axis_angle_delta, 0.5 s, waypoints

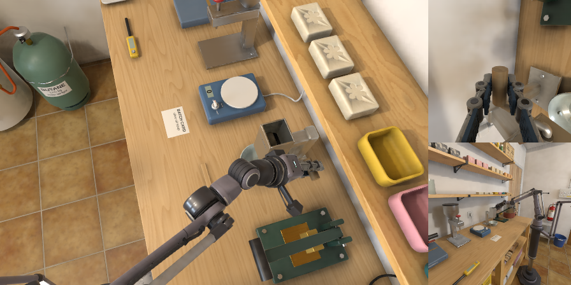R 552 -287 186, 58 -57 -58, -41 41 -81, 21. Camera 240 -177 867, 35 18 -92, 48 -88 1

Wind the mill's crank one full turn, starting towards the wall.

position: -3.3 3.3 4.7; rotation: 0.30 0.94 -0.15 0.1; gripper: 1.7
